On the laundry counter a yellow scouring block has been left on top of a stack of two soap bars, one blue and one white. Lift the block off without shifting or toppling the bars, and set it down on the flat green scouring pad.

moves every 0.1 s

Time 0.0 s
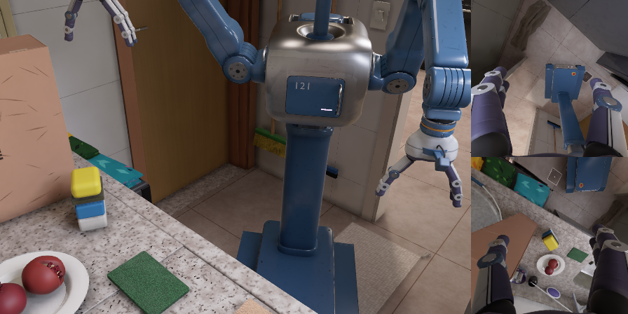C531 R423568490501600506599500483126t500425646i512574647m488574647e460539557 L594631430500600500402500517126t500575645i512426647m488426647e608536507

R501500503t500501500i500499500m500499500 L501500503
R504500498499504500500t500512500i500488500m500488500 L500499502
R510505488498508502500
R513514478496513504500t500510499i500490499m500490499
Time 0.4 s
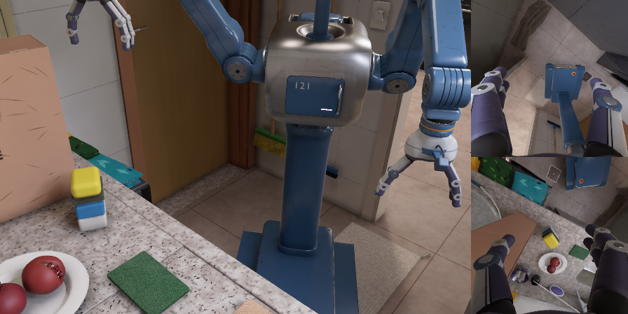C531 R425569486499600504597502476109t500436646i512562647m488562647e462538556 L594631430500600500402500517126t500575645i512426647m488426647e608536507

R512519473494516505500t500502501i500499500m500499500 L501499501
R509524471493518505500t500514503i500490502m500490502
R504528471493518505500t500500499i500498500m500498500
R500530473494518504500t500499498
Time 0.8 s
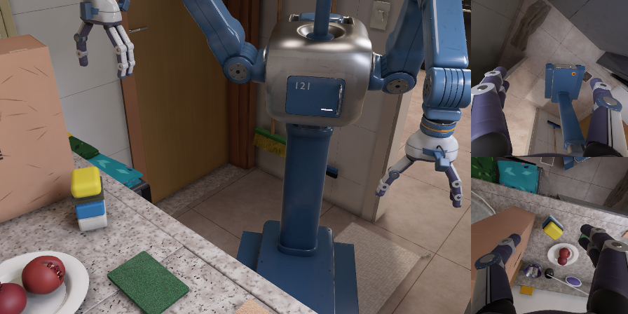C531 R428579473492600497588506453097t500442647i512557648m488557648e464537554 L594631430500600500402500517126t500575645i512426647m488426647e608536507

R497531475494518504500t500500499i500498499m500498499
R495532476493518505500t500519501i500485501m500485501
R493533478493518506500t500500499i500502500m500502500
R492534480493518505500t500494499
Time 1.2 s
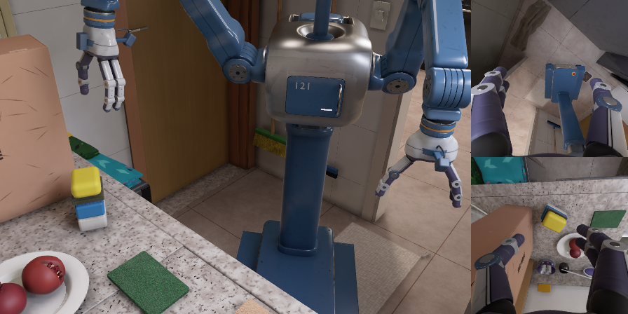C531 R426591463484598492575507434083t500450647i512550648m488550648e464539549 L594631430500600500402500517126t500575645i512426647m488426647e608536507

R490535482493518505500
R489535483493517505500
R489536485494517505500i500501499m500501499
R489537488494518505500
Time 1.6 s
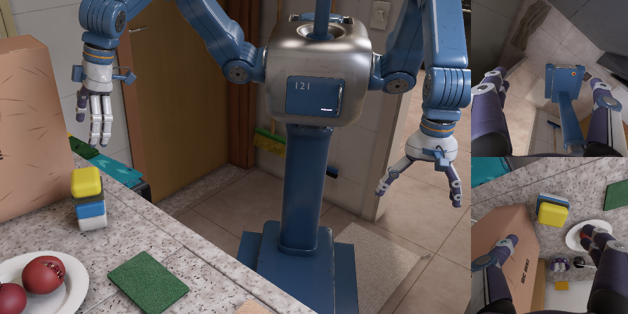C531 R421606454475596489556505417101t500440646i512559647m488559647e462541543 L594631430500600500402500517126t500575645i512426647m488426647e608536507

R488538490494518505500
R489534494494516505500
R491530497495514504500
R494520500496510503500
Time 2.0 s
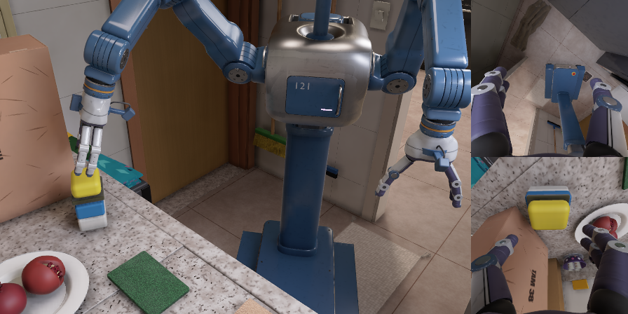C531 R417620450466593488535501406101t500440646i512559646m488559646e460545537 L594631430500600500402500517126t500575645i512426647m488426647e608536507

hold
R499501504
hold
hold
hold
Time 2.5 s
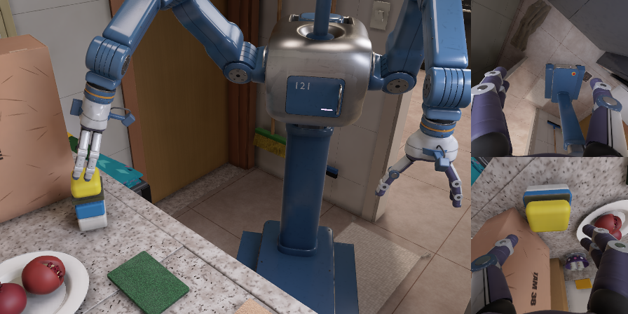C531 R416623449465593488532500405101t500440646i512559646m488559646e460546536 L594631430500600500402500517126t500575645i512426647m488426647e608536507

R500498504
R500498505
R500498506
hold
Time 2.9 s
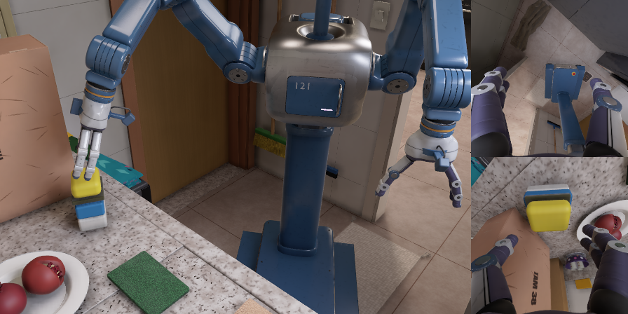C531 R416623450465593488532500405101t500440646i512559646m488559646e459546537 L594631430500600500402500517126t500575645i512426647m488426647e608536507

hold
hold
R500517503t500505500i500495500m500495500
R500533503i500497500m500497500
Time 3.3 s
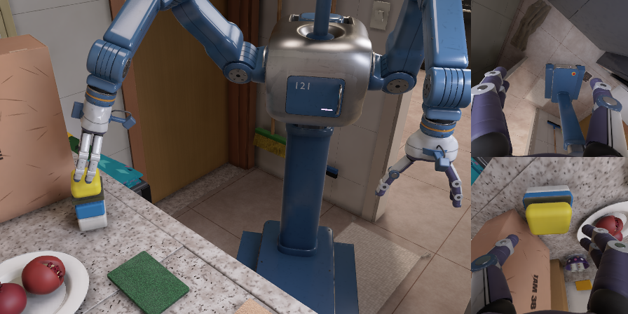C531 R416627450465593488532500405097t500442646i512556646m488556646e459546537 L595631430500600500402500517126t500575645i512426647m488426647e608536507

R499535504i500495500m500495500
R499526504t500509500i500487500m500487500
R500514504t500509500
Rt500508500i500495500m500495500
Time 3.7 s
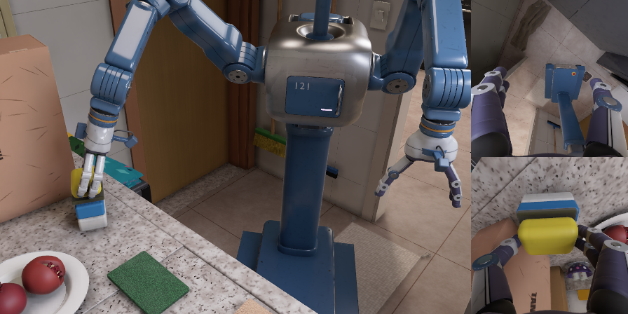C531 R416636449465593488531500405079t500450646i512546646m488546646e457550534 L594631430500600500402500517126t500575645i512426647m488426647e608536507

R500499505t500495500i500499500m500499500
Rt500499500i500496500m500496500
Rt500505500i500492500m500492500
R500498504t500513500i500488500m500488500
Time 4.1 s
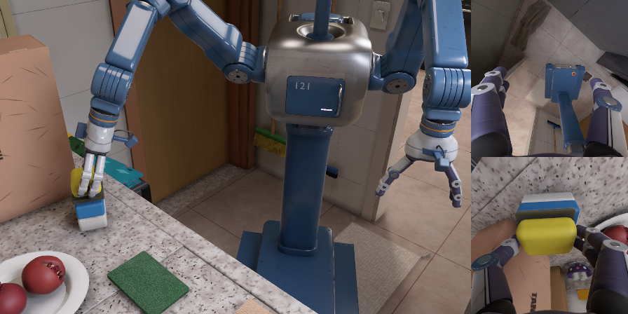C531 R416636449465593488532500405078t500448646i512544646m488544646e457550534 L594631430500600500402500517126t500575645i512426647m488426647e608536507

R500493504
R500486504t500513499i500489499m500489499
R500476504
R500471504t500513500
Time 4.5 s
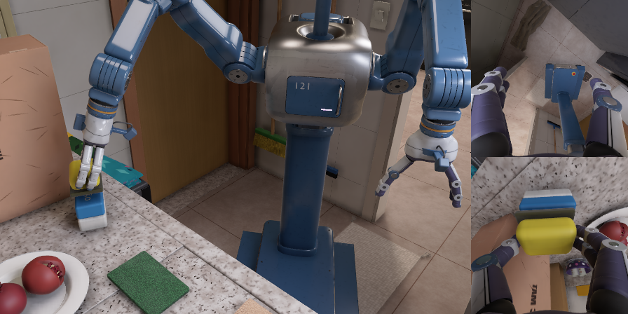C531 R416630449465593488532500405077t500449645i512543647m488543647e458548535 L594631430500600500402500517126t500575645i512426647m488426647e608536507

R500479504
hold
hold
R499500504
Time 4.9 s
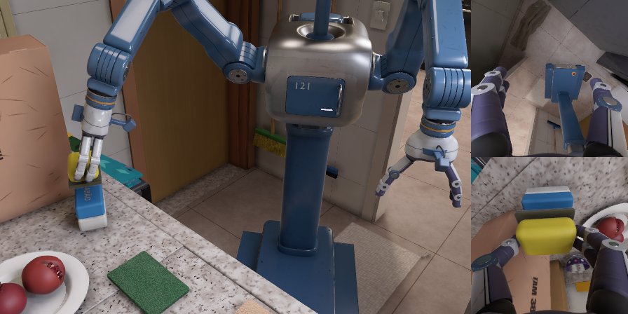C531 R416626449465593488532500405077t500449645i512543647m488543647e459547536 L594631430500600500402500517126t500575645i512426647m488426647e608536507

hold
hold
R511499492501497501500
R521499477501494501500
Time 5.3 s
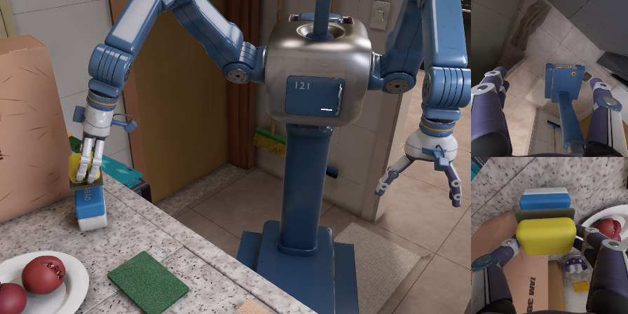C531 R418626447464593488534501406077t500449645i512543647m488543647e460547535 L594631431500600500402500517126t500575645i512426647m488426647e608536507

R531501465501491501500
R536502460501489500500
R538504458500488500500
R537506458500488500500
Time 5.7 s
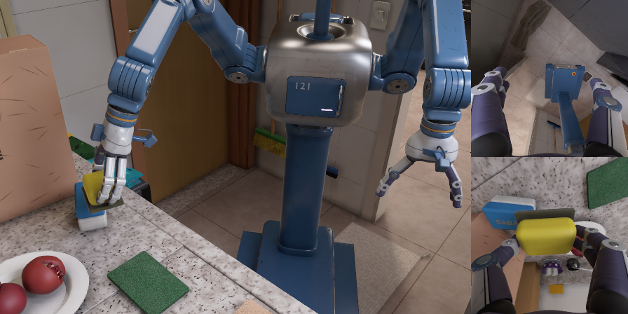C531 R433628429466593484548503412077t500449645i512543647m488543647e473548520 L594631430500600500402500517126t500575645i512426647m488426647e608536507

R536508459500488500500
R537511459500488500500
R537516460500488501500
R535523464501488501500
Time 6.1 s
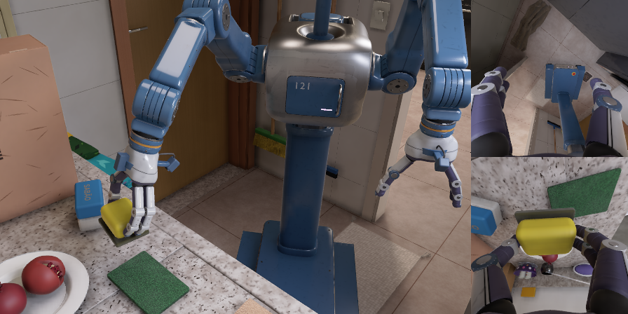C531 R448634411468592480562505422077t500449645i512543647m488543647e484557506 L594631430500600500402500517126t500575645i512426647m488426647e608536507

R532534470502487500500
R528542478502488499500
R519541488501490499500
R511535496501493500500
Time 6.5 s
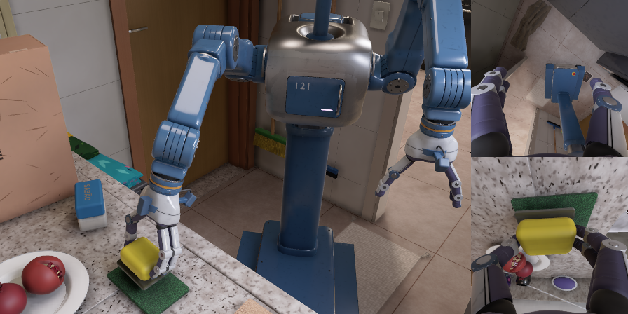C531 R457649400471593478573506432077t500449645i512543647m488543647e490571495 L594631430500600500402500517126t500575645i512426647m488426647e608536507

R505526503
R503518508
R501511511
R502509513
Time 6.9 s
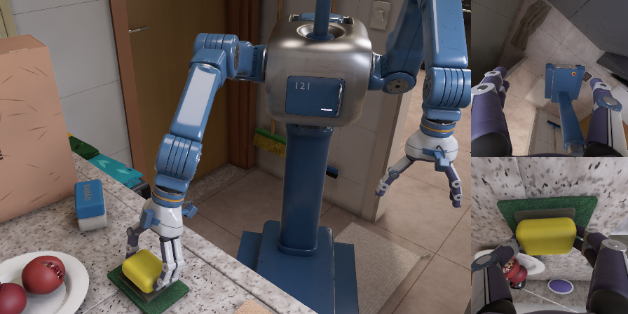C531 R458653398471593476574506433077t500449645i512543647m488543647e490575494 L594631430500600500402500517126t500575645i512426647m488426647e608536507

R502508513
R502508513502500500500
hold
hold
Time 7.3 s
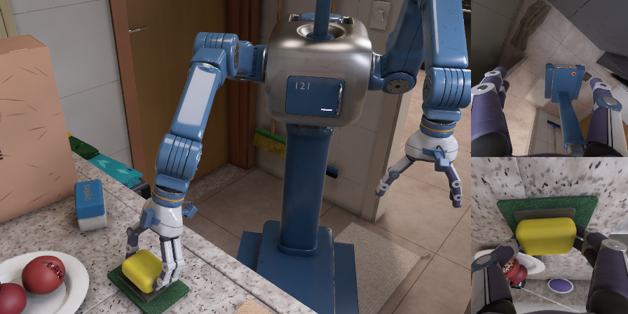C531 R458653398471593476574506433077t500449645i512543647m488543647e490575494 L594631430500600500402500517126t500575645i512426647m488426647e608536507

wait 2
R502509513t500507501i500495500m500495500
R502510513t500501500i500500501m500500501
Rt500498500i500502500m500502500
R502508513t500496500i500504500m500504500
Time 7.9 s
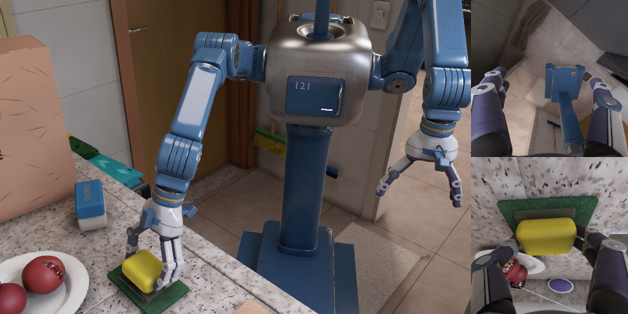C531 R458653398471592475574506433080t500447645i512544647m488545647e490575494 L594631430500600500402500517126t500575645i512426647m488426647e608536507

R504501514t500490500i500513500m500512500
R507489515t500481499i500524499m500524499
R512471520501500500500t500481499i500522500m500522500
R516456524500500500500t500486500i500515500m500515500
